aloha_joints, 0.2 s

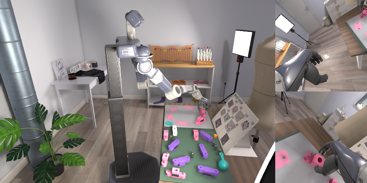R joints -9 46 -50 37 4 -48 55, 630 4 61, 0 -1 -100, 100 -4 0, 45, tips 15 17 124, 24 77 126, 6 76 125, -10 40 62, -21 39 57. L joints 33 13 39 109 27 -103 -59, 303 471 211, 0 0 -100, -100 -8 0, 49, tips 15 -15 124, 21 -79 125, 4 -79 125, -12 -79 122, -28 -81 109. Torso joints 693. Base. Camera -83 -1365 849, 10 92 -38, 99 -12 -4
[0.585, 0.228, 0.687, 1.903, 0.464, -1.793, -1.024, 0.51, 0.015, -0.015, 0.124, 0.021, -0.079, 0.125, 0.004, -0.079, 0.125, -0.012, -0.079, 0.122, -0.028, -0.081, 0.109, -0.153, 0.805, -0.871, 0.647, 0.066, -0.844, 0.961, 0.47, 0.015, 0.017, 0.124, 0.024, 0.077, 0.126, 0.006, 0.076, 0.125, -0.010, 0.040, 0.062, -0.021, 0.039, 0.057, 0.693, 0.000, 0.000, 0.000]

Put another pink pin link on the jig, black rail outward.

[0.584, 0.225, 0.688, 1.904, 0.466, -1.792, -1.025, 0.51, 0.015, -0.015, 0.124, 0.021, -0.079, 0.126, 0.004, -0.078, 0.125, -0.012, -0.079, 0.122, -0.027, -0.081, 0.109, -0.037, 0.755, -0.913, 0.888, 0.065, -0.996, 0.933, 0.47, 0.015, 0.016, 0.124, 0.024, 0.077, 0.126, 0.006, 0.077, 0.125, -0.010, 0.040, 0.064, -0.021, 0.039, 0.058, 0.693, 0.000, 0.000, 0.000]
